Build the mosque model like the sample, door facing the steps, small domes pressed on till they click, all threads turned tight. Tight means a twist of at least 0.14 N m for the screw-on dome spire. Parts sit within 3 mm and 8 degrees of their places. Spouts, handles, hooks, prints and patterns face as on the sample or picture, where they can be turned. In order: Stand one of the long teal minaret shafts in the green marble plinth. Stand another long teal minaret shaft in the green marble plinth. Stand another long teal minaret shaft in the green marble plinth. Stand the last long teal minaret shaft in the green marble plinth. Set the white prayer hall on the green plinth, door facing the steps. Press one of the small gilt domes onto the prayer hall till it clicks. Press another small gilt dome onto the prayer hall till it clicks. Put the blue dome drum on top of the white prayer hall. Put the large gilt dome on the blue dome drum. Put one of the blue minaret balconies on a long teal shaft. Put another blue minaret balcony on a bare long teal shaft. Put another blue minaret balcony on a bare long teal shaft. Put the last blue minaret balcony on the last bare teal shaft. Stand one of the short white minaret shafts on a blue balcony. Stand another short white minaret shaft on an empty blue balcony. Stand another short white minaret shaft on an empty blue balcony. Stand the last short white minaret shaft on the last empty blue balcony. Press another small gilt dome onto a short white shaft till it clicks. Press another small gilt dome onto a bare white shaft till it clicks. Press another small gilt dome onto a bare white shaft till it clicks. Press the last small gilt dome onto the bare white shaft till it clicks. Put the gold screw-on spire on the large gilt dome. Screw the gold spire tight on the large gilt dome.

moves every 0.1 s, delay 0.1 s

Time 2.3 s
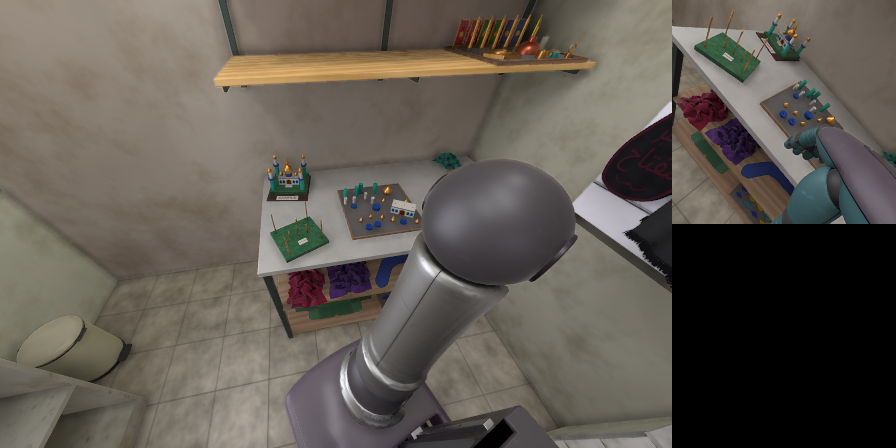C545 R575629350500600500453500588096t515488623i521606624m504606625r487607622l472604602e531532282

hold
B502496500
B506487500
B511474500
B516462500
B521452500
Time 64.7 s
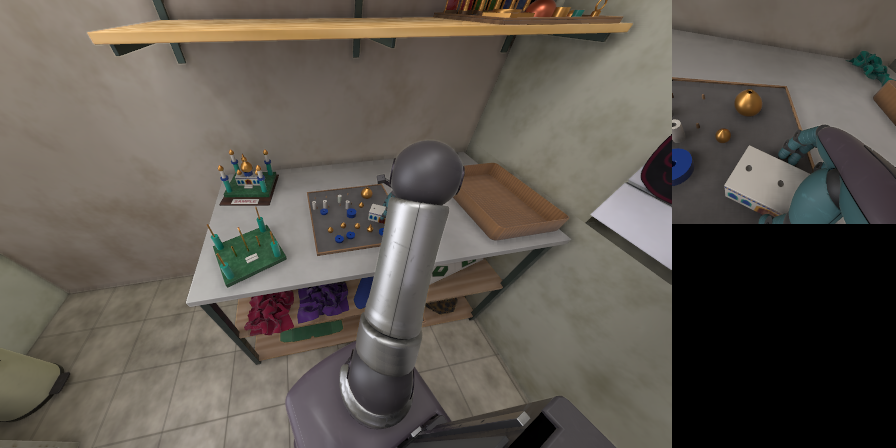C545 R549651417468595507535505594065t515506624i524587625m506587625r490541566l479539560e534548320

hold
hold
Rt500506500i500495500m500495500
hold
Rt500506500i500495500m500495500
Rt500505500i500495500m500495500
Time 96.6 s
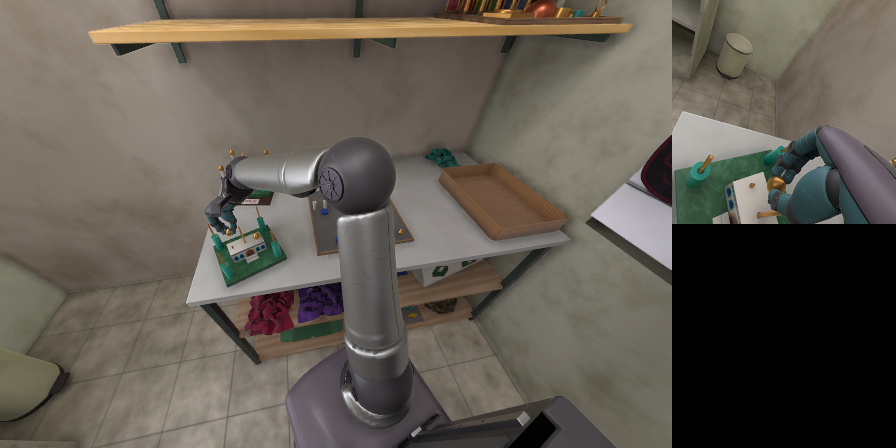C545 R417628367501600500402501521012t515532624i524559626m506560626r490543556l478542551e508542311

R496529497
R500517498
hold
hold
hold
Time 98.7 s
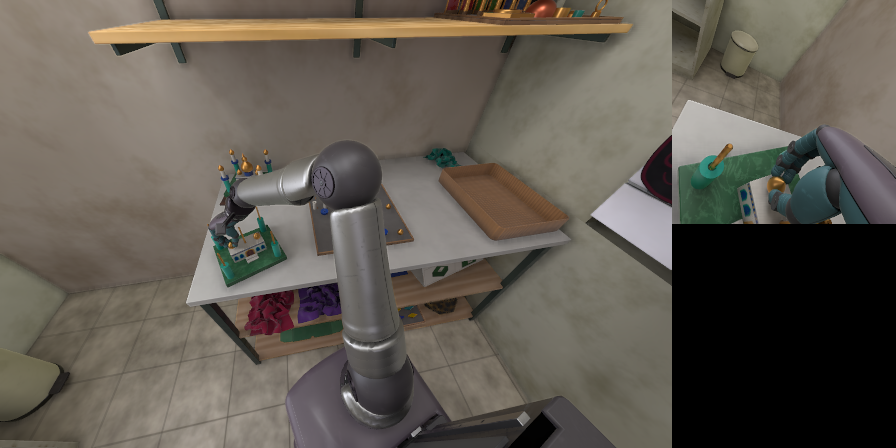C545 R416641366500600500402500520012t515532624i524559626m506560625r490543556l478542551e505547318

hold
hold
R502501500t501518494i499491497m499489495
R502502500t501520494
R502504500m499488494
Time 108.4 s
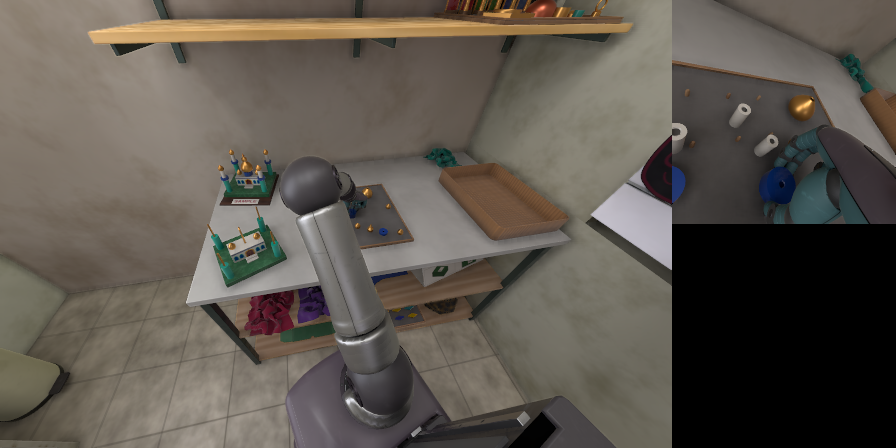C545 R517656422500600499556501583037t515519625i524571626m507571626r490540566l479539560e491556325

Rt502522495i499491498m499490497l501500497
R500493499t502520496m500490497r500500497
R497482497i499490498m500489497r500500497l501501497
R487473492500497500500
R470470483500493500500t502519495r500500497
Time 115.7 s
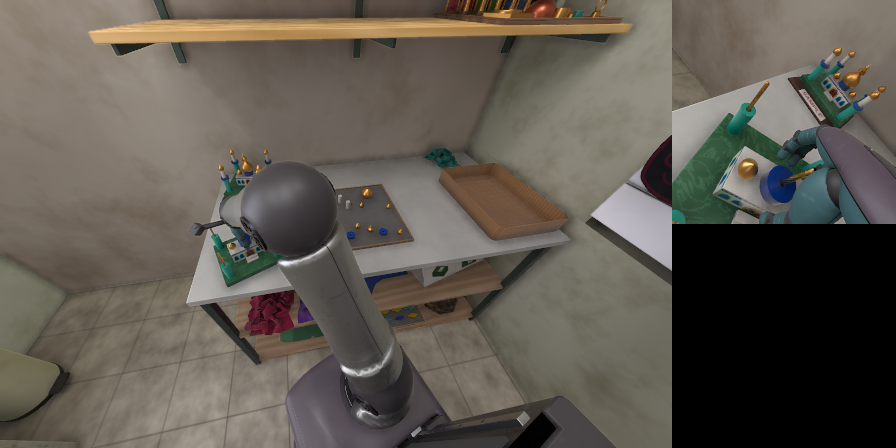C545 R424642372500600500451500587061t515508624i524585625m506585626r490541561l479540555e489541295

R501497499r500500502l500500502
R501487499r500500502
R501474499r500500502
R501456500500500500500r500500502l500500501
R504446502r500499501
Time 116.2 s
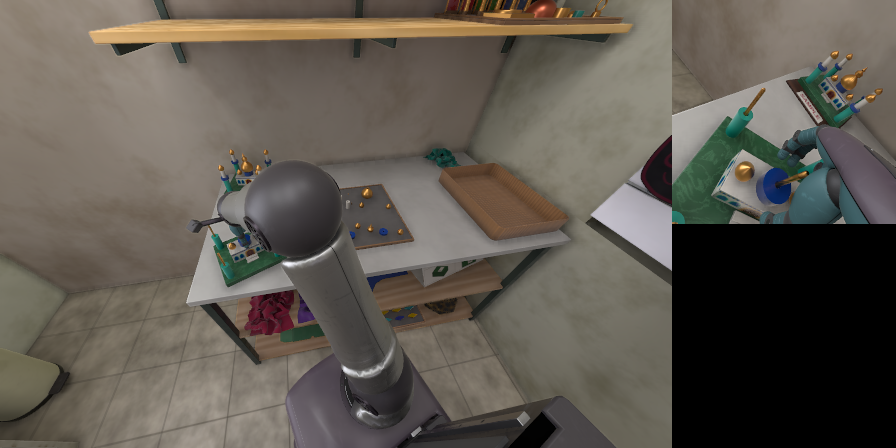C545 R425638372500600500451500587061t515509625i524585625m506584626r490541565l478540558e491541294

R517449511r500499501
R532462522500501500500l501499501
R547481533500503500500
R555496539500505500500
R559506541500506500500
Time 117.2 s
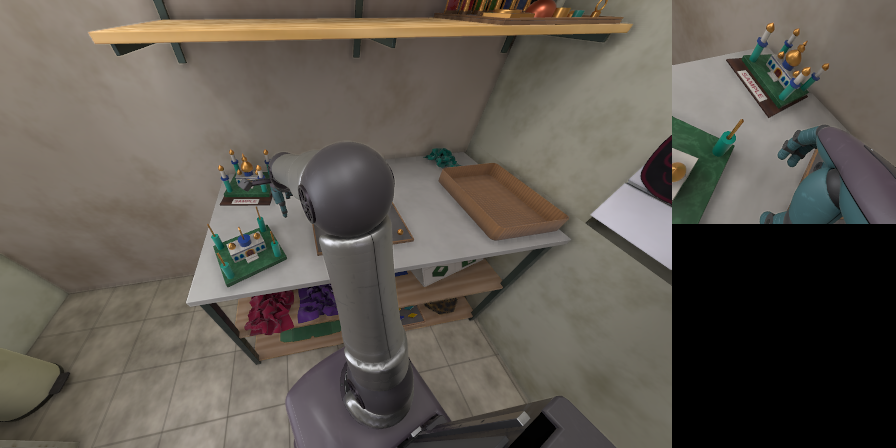C545 R459627398500600500462500593061t515509625i524585625m506584626r490540566l479539560e505538300

R560511542500507500500
R560511543500507500500
R560511543501507500500
R560511542501507500500
R560511542501507500500
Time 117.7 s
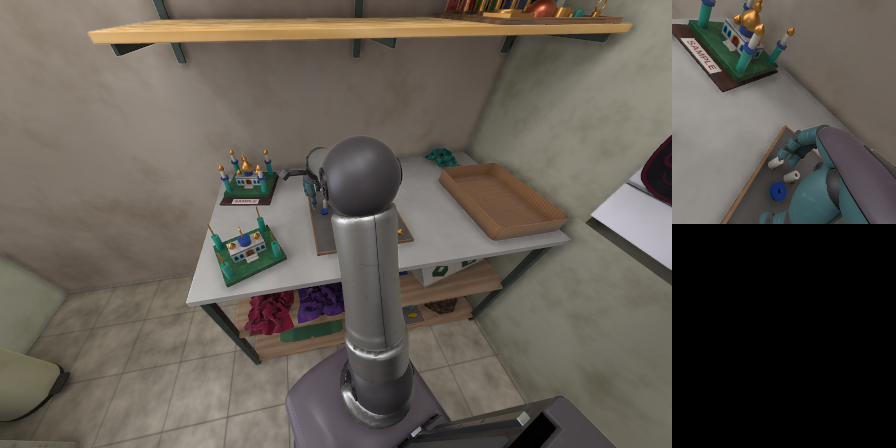C545 R483632415500600500471500596061t515509625i524585625m506584626r490540566l479539560e510542312

R560511542500507500500
R560511542500508500500
R560511542500508500500
R559511542501508500500
R559511542501507500500
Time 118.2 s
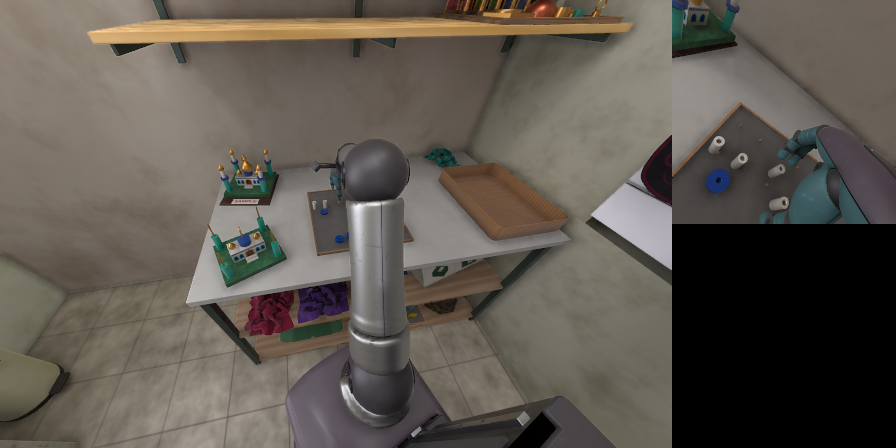C545 R506636433500600499482500598061t515509625i524585625m506584626r490540566l479539560e517550325

R559511541501507500500
R559510541500506500500
R554510537500506500500
R548510533
R538510526
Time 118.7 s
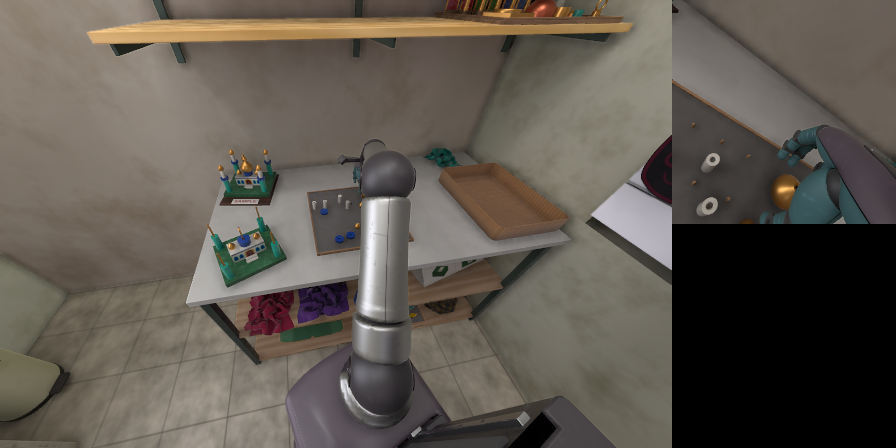C545 R528641449500600499490501599061t515509625i524585625m506584626r490540566l479539560e525562338

R529510520
R517507511501501500500
hold
R503500501
hold
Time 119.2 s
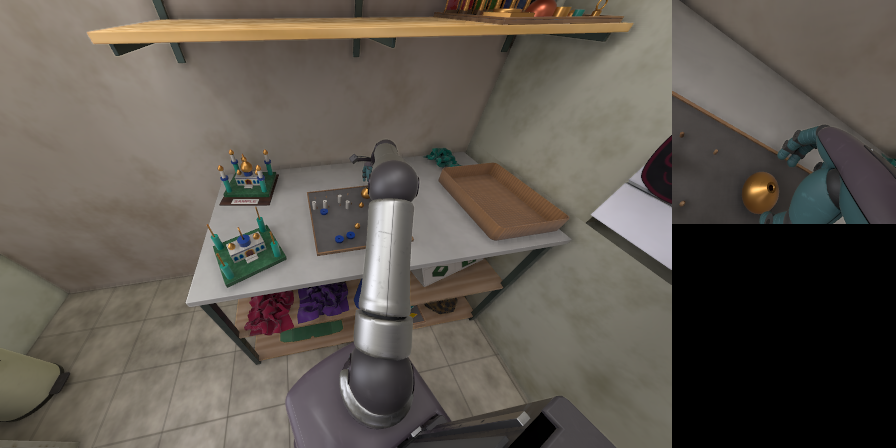C545 R536644454500600500491500600061t515509625i524585625m506584626r490540566l479539560e529568342

hold
hold
hold
hold
R498499498
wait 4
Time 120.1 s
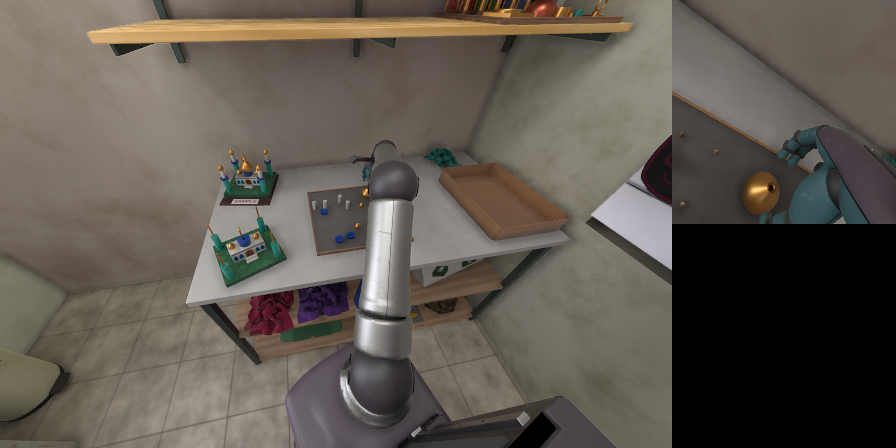C545 R535644454500600500491500600061t515509625i524585625m506584626r490540566l479539560e529568342

R500505499
R500511498
R500519498
R500523499
R500523499
R500522499
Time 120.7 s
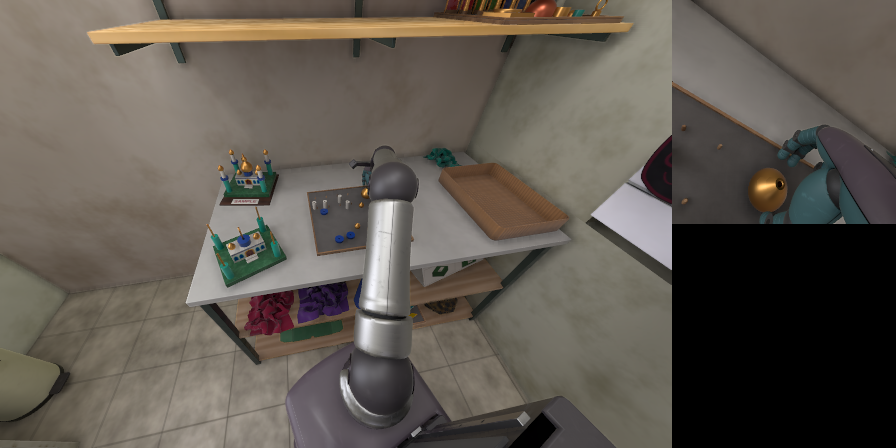C545 R535651454500600500491500600061t515509625i524585625m506584626r490540566l479539560e530570344

R500518499
R500513499
R499507499
hold
hold
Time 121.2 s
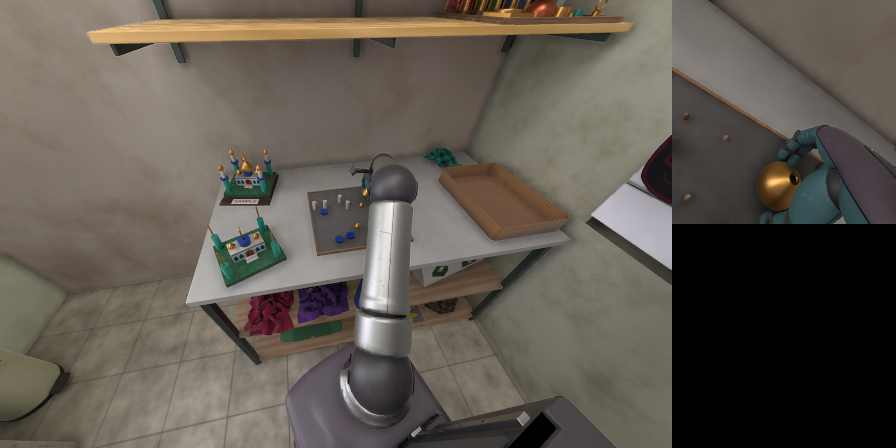C545 R535656454500600500491500600061t515509625i524585625m506584626r490540566l479539560e530572345

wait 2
Rt500505500i500495500m500495500
hold
Ri500495500m500495500
Rt500504500i500495500m500494500
Rt500504500i500495500m500495500
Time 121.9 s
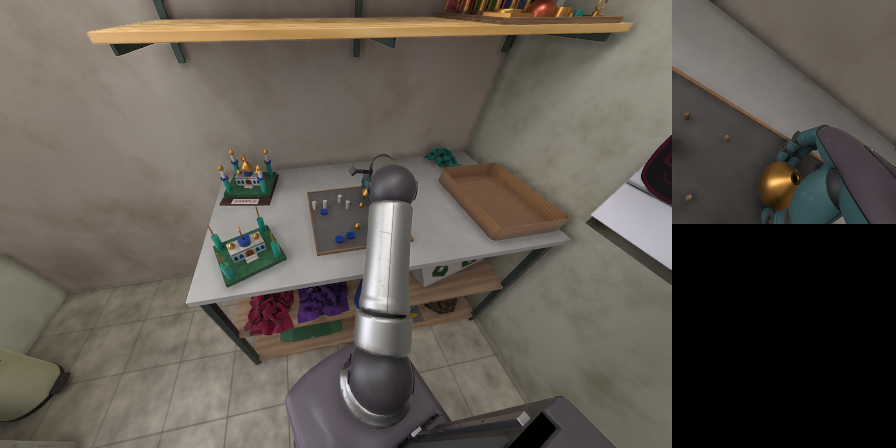C545 R535656454500600500491500600051t515513625i524580625m506579626r490540566l479539560e530572345

Rt500504500i500495500m500494500
Rt500501500i499499500m500499499
Rt501511498i499496499m500495498r500500498l500500499
Rt501521496i499492499m500491497r500500497l500500497
Rt502527494i499488498m500487496l501500497
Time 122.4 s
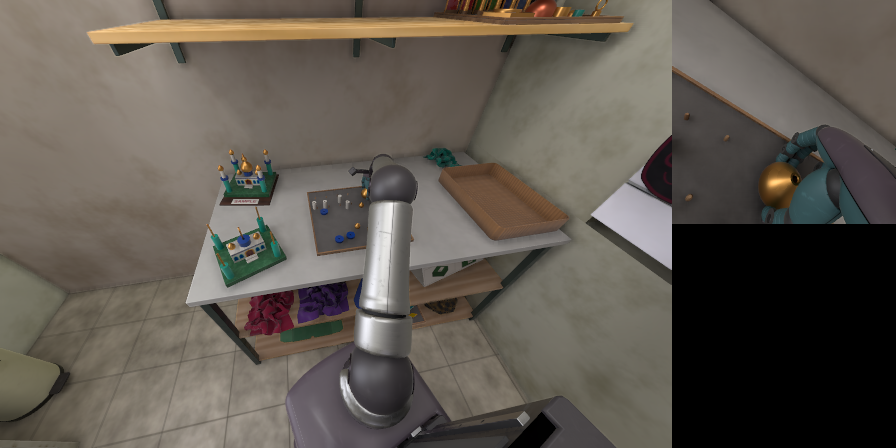C545 R535656454500600500491500600046t516516624i524577625m506576625r490540565l479539558e530572345

R500492499r500500497
R499481498t501526494i498486497m500485496r500500497l501501497
R491469492500499499500
R477462482r500500497
R462463471500497500500i499487498r500500497l500500498
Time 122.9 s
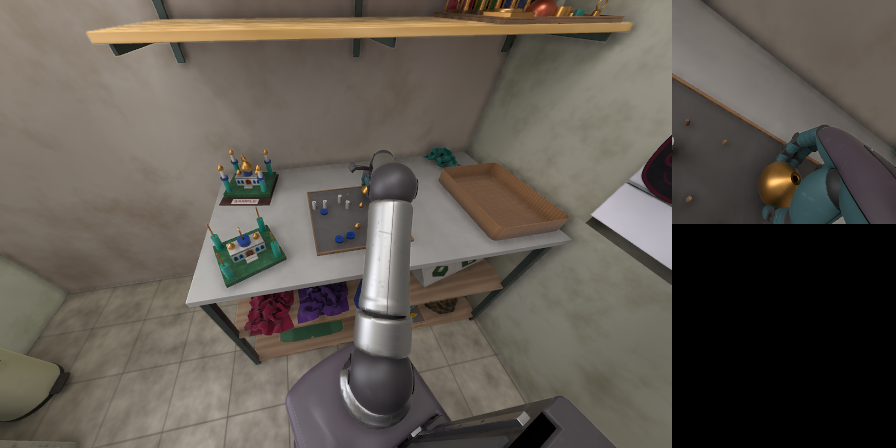C545 R533650452500600500490500600045t515516624i524576625m506576625r490540561l479540554e528567342

R451470464500496500500
R445476459500494500500
R442481457500493500500r500501498l500501498
R442483456500493500500
R442484456500493500500
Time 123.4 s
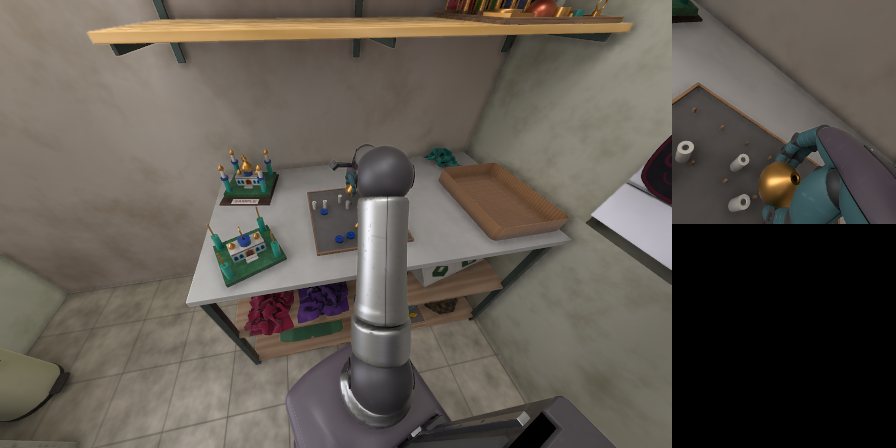C545 R512640437500600500483500599044t515516624i525576625m506576625r491540557l479541552e520553329

R442485455499493500500t502527494r499501499l500501499
R441485455499493500500
R441484455499493500500
R441484456500492500500m499486496r500502499
R442484456500492500500
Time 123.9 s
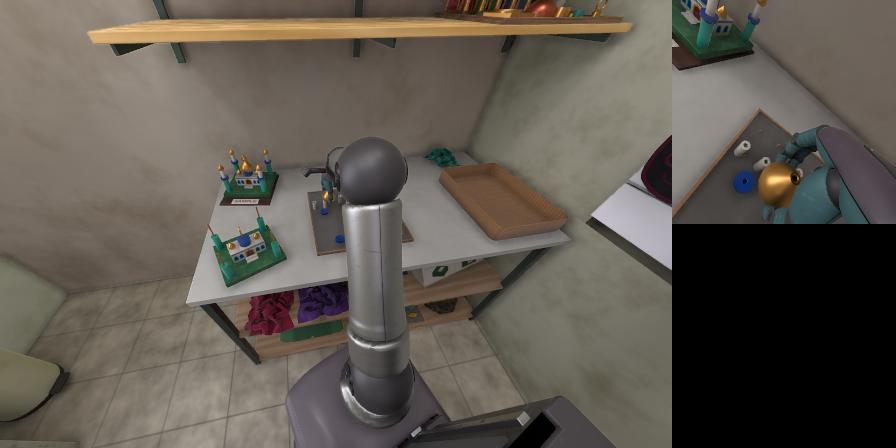C545 R489634420500600500474500596044t515516624i525576625m506575625r490541556l478542551e512544315

R442485456500493500500
R442484456500493501500
R442484457500493501500
R442484457500493501500
R442485456499493500500
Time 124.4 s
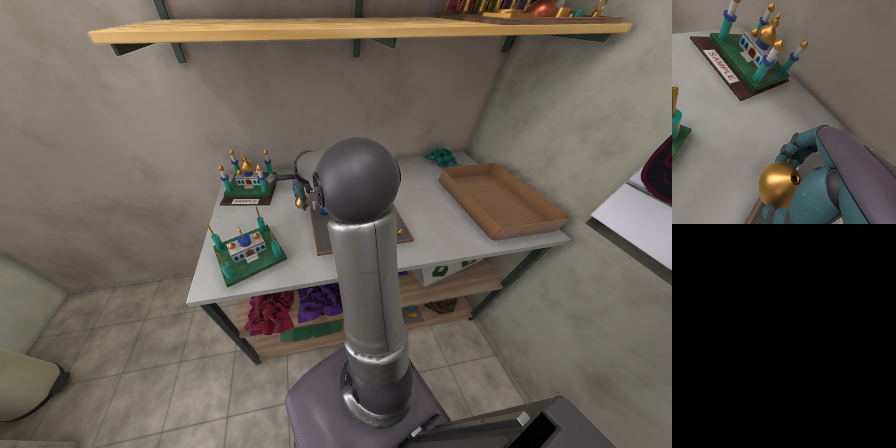C545 R465629403500600500464500593044t515516624i524576625m506575625r490543556l478542551e506539303

R442485456500493500500
R442484456500492500500
R442484456500492500500
R442484457500493500500
R445485459500494500500
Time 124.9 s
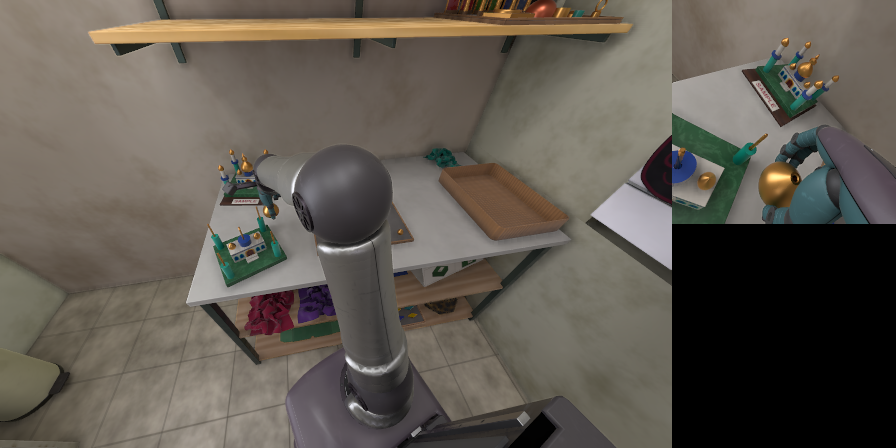C545 R444624387500600500456500590044t515516624i524575625m506575625r490543556l478542551e503537295

R449487462499495500500
R458492467
R468499474
R479502483500499501500
R489502491
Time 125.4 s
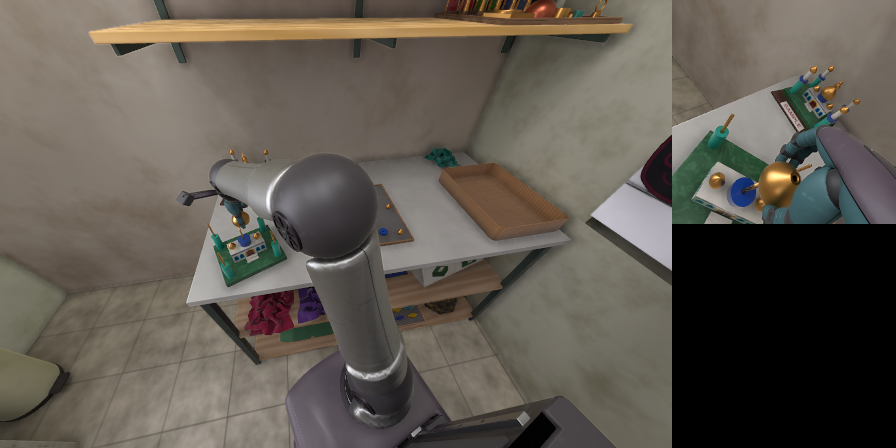C545 R425621373500600500451501587044t515516624i524576625m506575625r490543556l478542551e498537291

hold
R500499498
hold
hold
hold
hold
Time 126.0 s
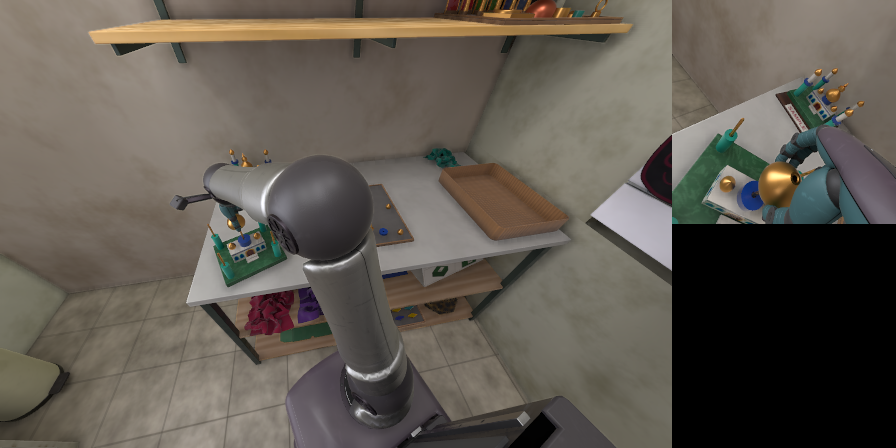C545 R424622372500600500451500587044t515516624i524576625m506575625r490543556l478542551e498538290

R502499500
R503499501
hold
Rt501527494m501487497
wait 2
R501499500501500500500
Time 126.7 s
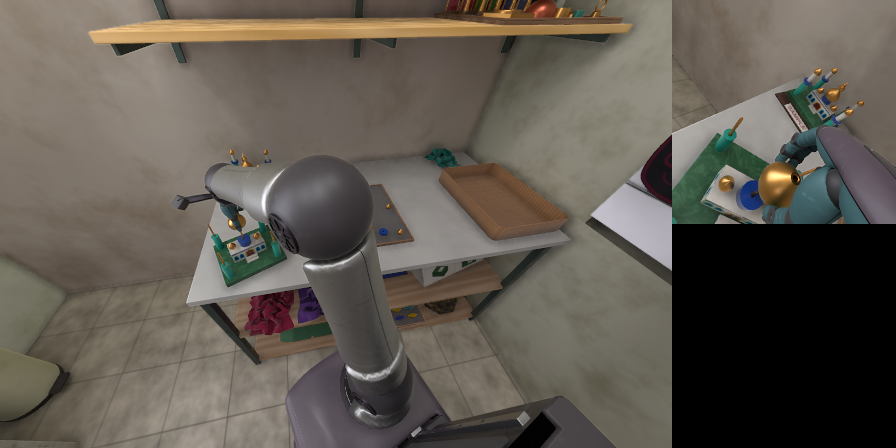C545 R424622372500600500451500587045t515516624i525576625m507576626r490543556l478542551e498538290

R501500500502500499500
R501502499
R501503499
R501504499
R502504500
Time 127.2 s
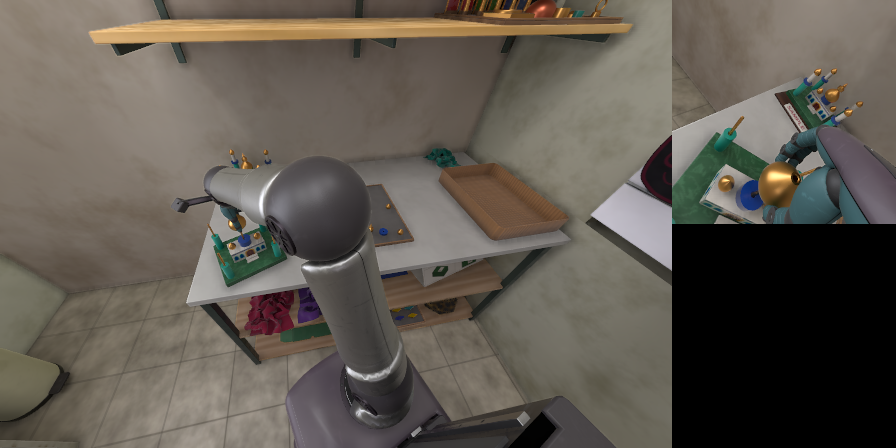C545 R424623373501600501451499587045t515516624i525576625m507576626r490543556l478542551e497538290

R501504500
R502504500
R502503500
hold
hold
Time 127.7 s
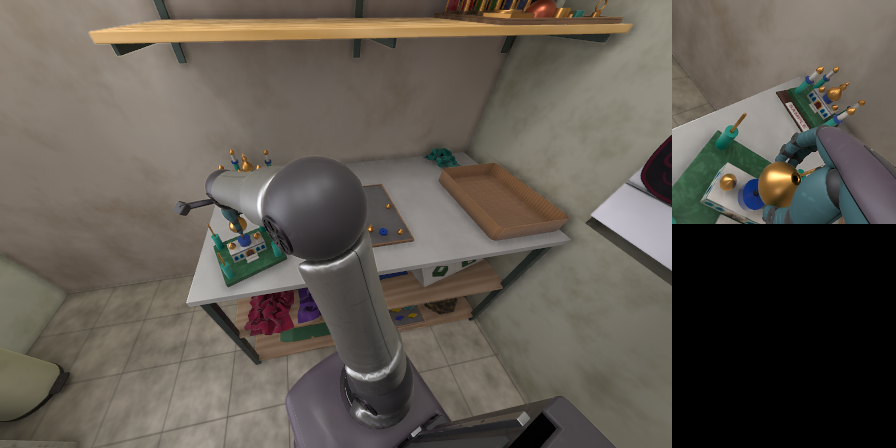C545 R424625373501600501451499587045t515516624i525576625m507576626r490543556l478542551e497538291

hold
R501503500
R501507500
R501513500
R501517500
R501520500
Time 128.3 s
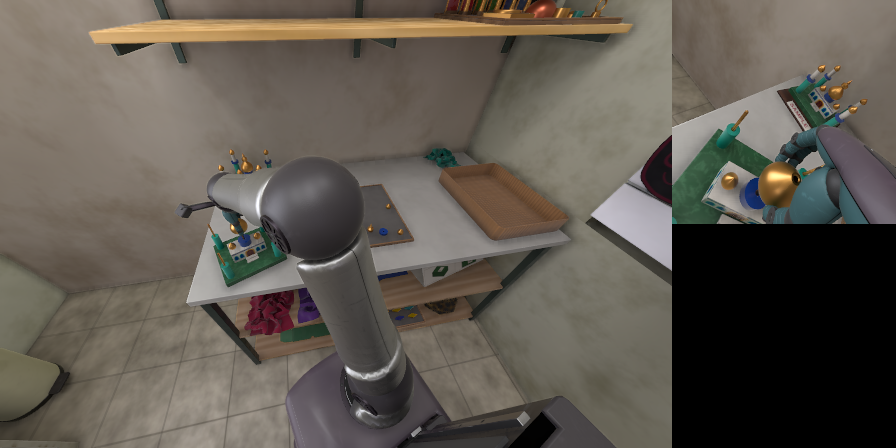C545 R424628373501600501451499587045t515516624i525575625m507576626r490543556l478542551e495539292

R502520500
R502517499t503527494m499486496
R502514499
R501510499
R501508499
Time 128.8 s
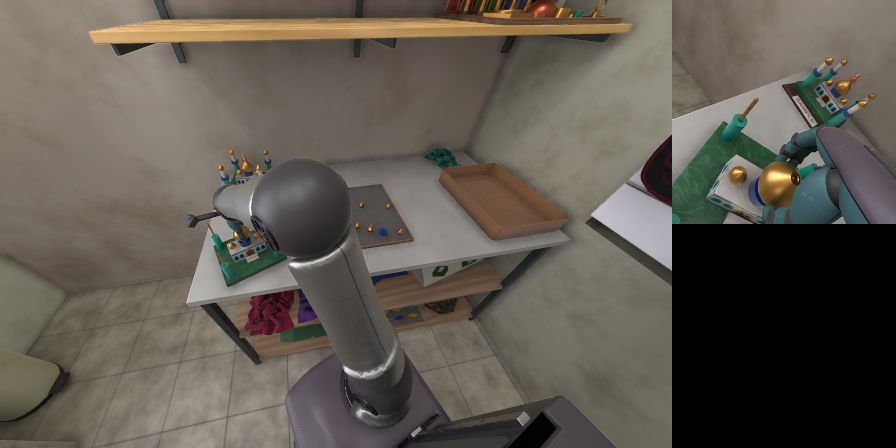C545 R424635373501600501451499587044t516516624i525576625m506575626r490543556l478542551e493540293

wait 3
R502501500t501520496i498490498m500490497
Rt500507499i499497499m500496499
Rt500499500i500501500m500501500
Rt500497500i500503500m500503500
Rt500495500i500505500m500505500
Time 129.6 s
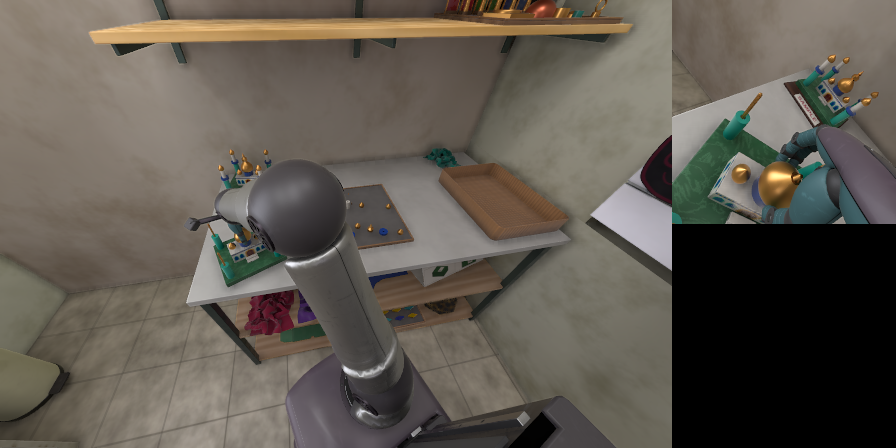C545 R424637373501600501451499587048t516514624i524577625m506577626r490543556l478542551e492540293

Rt500493500i500509500m500510500r500500503l500499504
Rt500495500i500506500m500507499r500499504l500499503
Rt499498500m500503499r500498507l501498506
R501497499r500499504l500499503
R501487499r500501504
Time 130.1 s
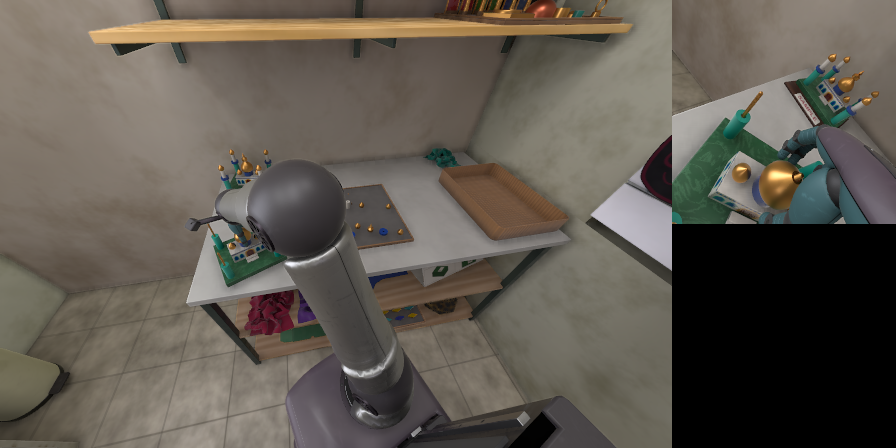C545 R425638373501600501451499587062t515508624i524585625m506585625r490541561l479540555e492540293

R501474500t500501500r500500502l500500502
R502457500r500500502
R506446501
R519446504r500499501l500500502
R535455507500499500500r500499501
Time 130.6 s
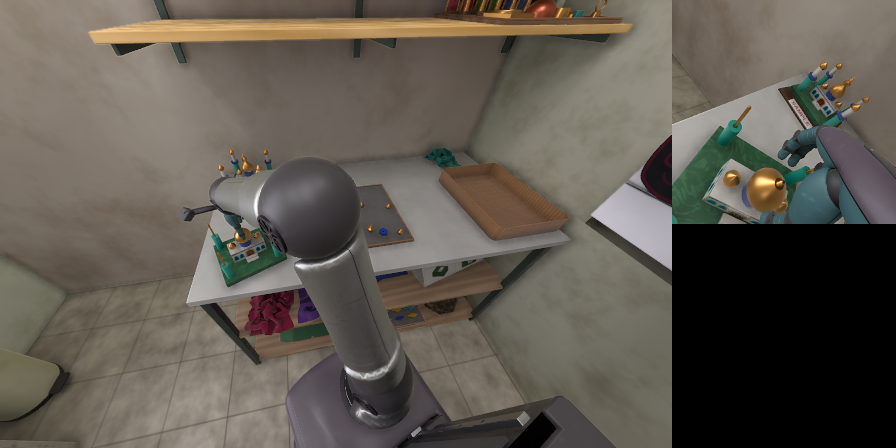C545 R425625373501600502451499587061t515509624i524585625m506585625r490541564l478539558e498537290

R551475511500497500500
R561495513500496500500r500500501
R565513513499495500500r500500501l501500500
R566524513500495501500
R566530512500495501500
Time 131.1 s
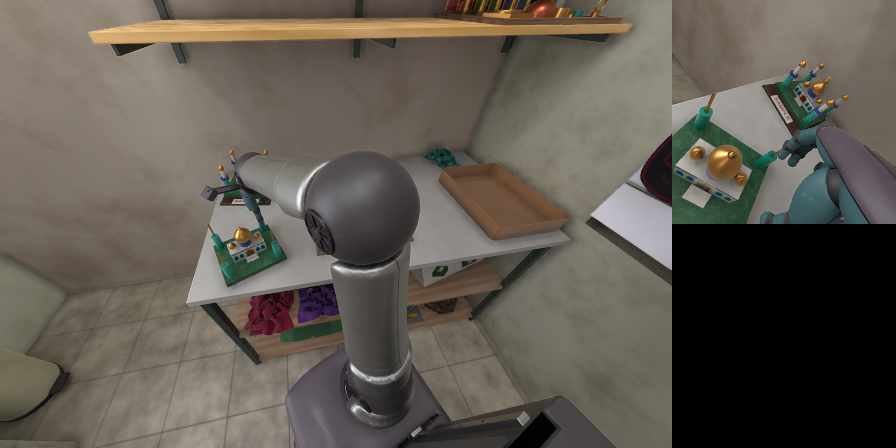C545 R445619377501600501447499585061t515509624i524585625m506585625r490540566l479539560e510535287

R565532512500495500500
R565533511500495500500
R564533511499495500500
R564534510500495500500
R564534510500495500500
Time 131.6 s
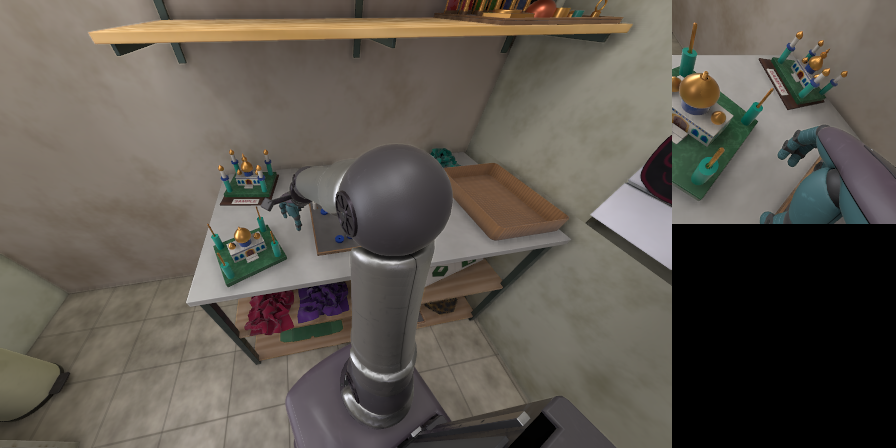C545 R468631382500600501442499581061t515509624i524585625m506585625r490540566l479539559e515535290

R564533509500495500500
R563532509500495500500
R558530507500495500500
R551528506500496500500
R541524504e514507520
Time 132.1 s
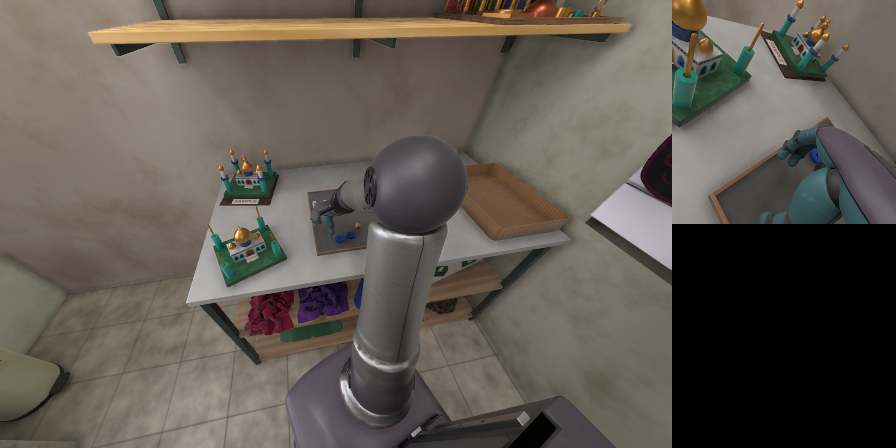C545 R495645386500600500436500577061t515509624i524585625m506585625r490540566l479539559e524537301

R530520503
R518513501
R509507500
hold
hold
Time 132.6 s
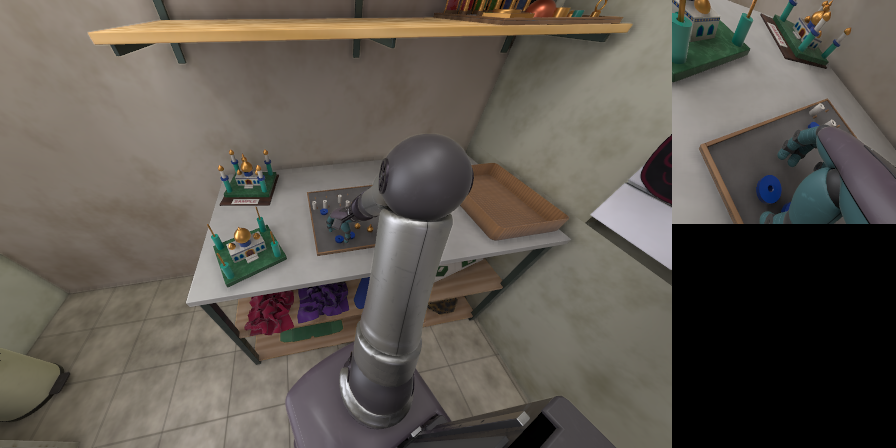C545 R504652387500600500435500576061t515509624i524585625m506585625r490540566l479539559e527539305

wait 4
R499500499
hold
hold
R500499499
hold
hold
R501503499t500505500i499495500m500495500
R501507499
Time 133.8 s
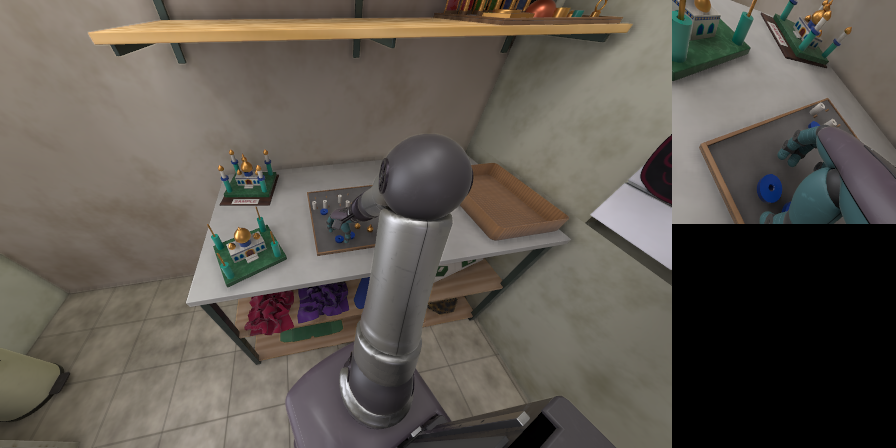C545 R504652387500600500435500576061t515509624i524585625m506585625r490540566l479539559e527539305

R501511499t500505500i500495500m500495500
R501511499t500504500i500495500m500495500
R500510499t500504500i500495500m500495500
R500507499t500504500
R500505499t500502500i500499500m500499500
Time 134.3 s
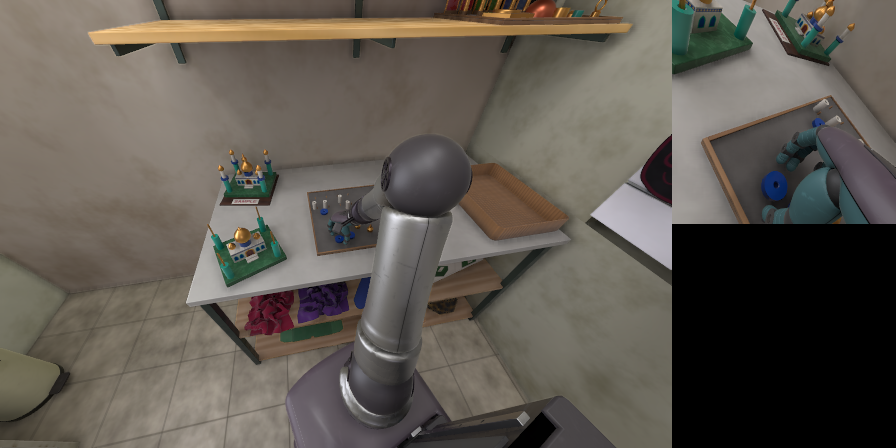C545 R504656387500600500435500576046t515516624i524577625m506577625r490540566l479539559e528540308

Rt500510498i500495499m500496499r500500498l500500498
Rt500503500i500498500m500499500r499500500l500499500
Rt500509498i500495499m500495499r500500498l500500499
Rt500496501i500502501m500502501r500500501l500500501
hold
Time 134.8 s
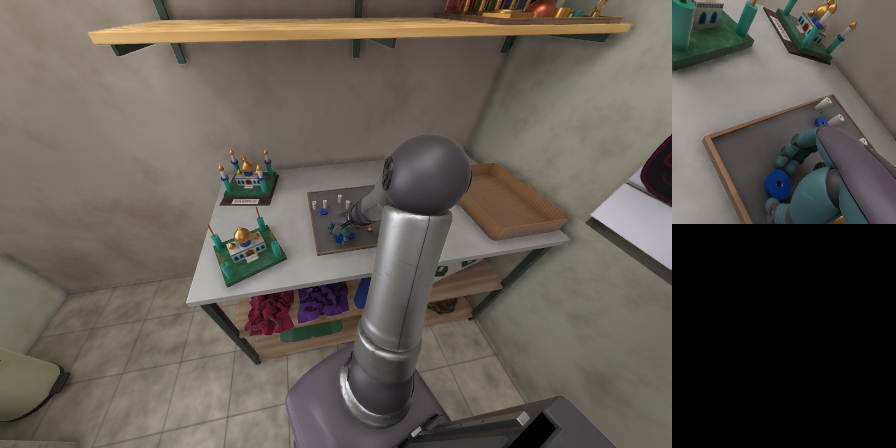C545 R504657387500600500435500576033t515524623i524572625m506572624r490540565l479539559e528541309

hold
Rt500504500i500495500m500495500
Rt500505500i500494500m500495500
Rt500505500i500494500m500495500
Rt500504500i500494500m500495500
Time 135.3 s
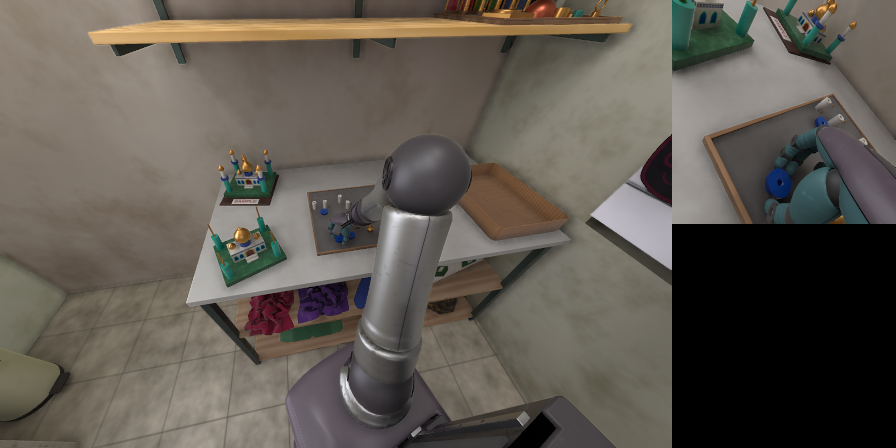C545 R504657387500600500435500576033t515523624i524570626m506571625r490540566l479539559e528541309

Rt500504500i500494500m500495500
Rt500499500i500499500m500495500
Rt500503499i500497499m500499499
Rt501511497i499494498m500497498r500500498l500500499
Rt501518496i499492498m500495498r500500497l501500497
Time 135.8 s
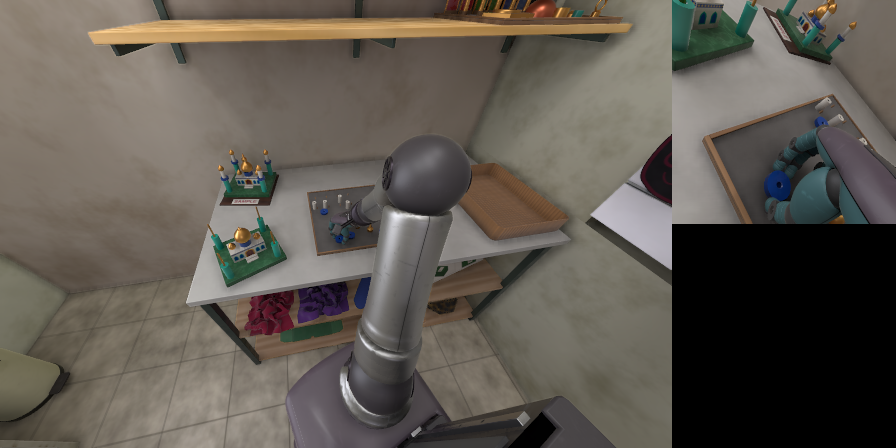C545 R504657387500600500435500576028t515523625i524566626m506566626r490540566l479539559e528541309

Rt501516496i499492498m500494498
R499493499r500500497
R497482499i499491497m500493497r500500497l500500498
R486472498t502515496l500500498
R469467496r500500497l500500498
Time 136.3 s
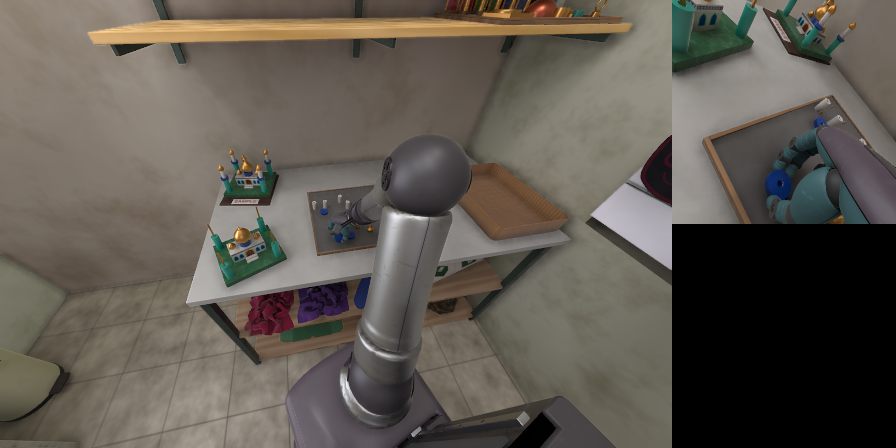C545 R504655387500600500435500576025t515526624i524566626m506567625r490540562l479539556e528540307

R452467494t502516496i498491498l500501498
R440468493500501500500t502517496r500501497l500501498
R435469492500502500500l500501498
R432470492
R432470492500502500500i499490497r499501498l500501498
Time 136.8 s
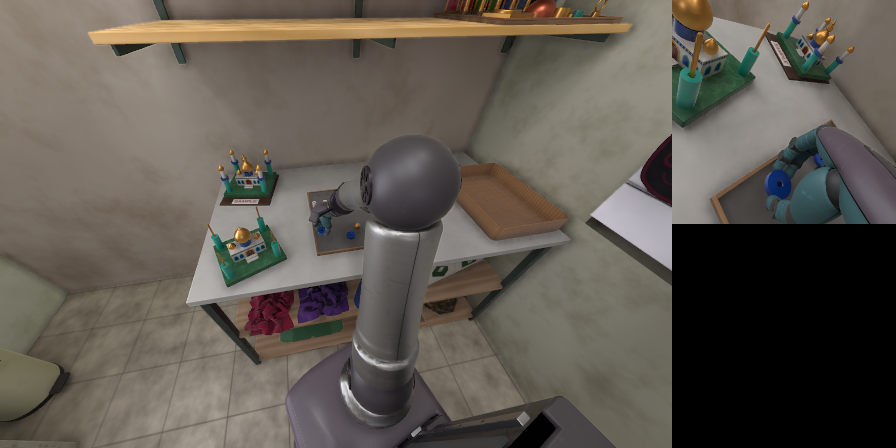C545 R483642385500600500436500577025t515526624i524566626m506566625r490541558l479541553e518536297

R432470492500502500500
R432470492500503500500
R432470492r500502499
R432470492500503501500
R432470492
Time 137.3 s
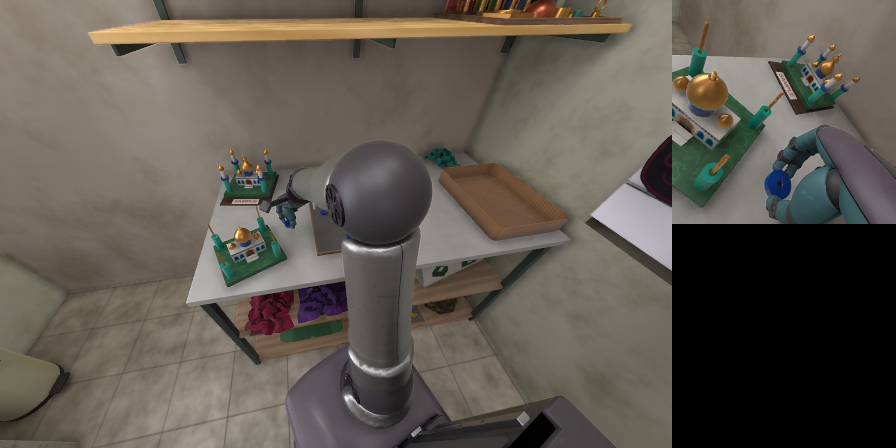C545 R459631382501600500438501578025t515526624i525566626m506566625r490542556l478541551e511536293

R432471492500503501500
R432471492
R432471492501502500500
R432471492501502500500
R431475492501502500500
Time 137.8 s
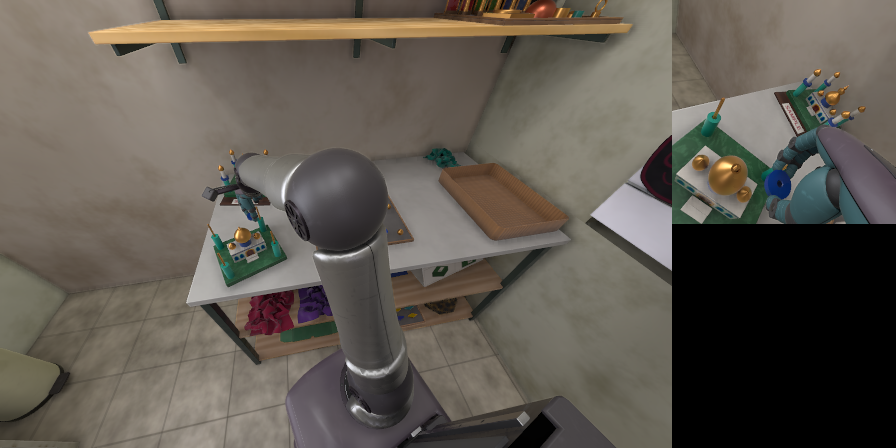C545 R429619379500600500440500580025t515526624i525566626m506566625r490543556l478541551e498538293

R430481492500502501500
R435494493500502501500t503517495i498490497
R444509494
R459521495
R475526496
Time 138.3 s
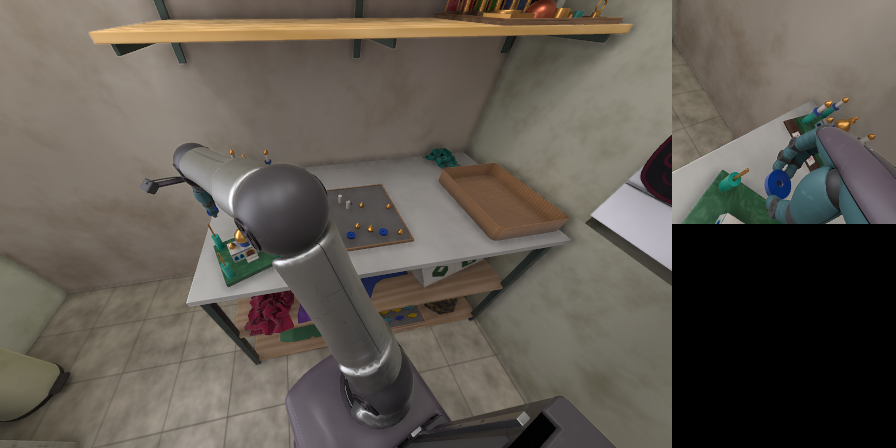C545 R405615377500600500442500582025t516526624i524566626m506566625r490543556l478541551e486543296

R489523498
R497514499
hold
hold
hold
